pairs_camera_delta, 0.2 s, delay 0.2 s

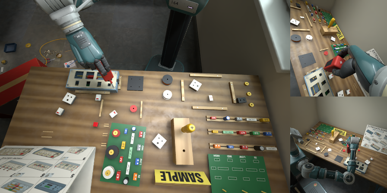R -159 -113 485, 0 35 94, 56 78 -29, 38, tips 15 18 125, 23 71 126, 7 71 125, -10 43 56, -22 42 51. Base. Camera 667, 1 -33 -95

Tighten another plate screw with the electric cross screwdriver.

position x=+1 y=+0 z=-1 rotation rx=+0.2 ry=-2.8 rz=-8.3 grip=-15 thumb thumb_x=+1 thumb_y=+11 thumb_z=-2 index index_x=+0 index_y=-5 index_z=-1 middle middle_x=+0 middle_y=-5 middle_z=-2 ring ring_x=+0 ring_y=+0 ring_z=+0 little little_x=+1 little_y=+0 little_z=+0 | base forward=+0 left=+0 turn_left=+0.0
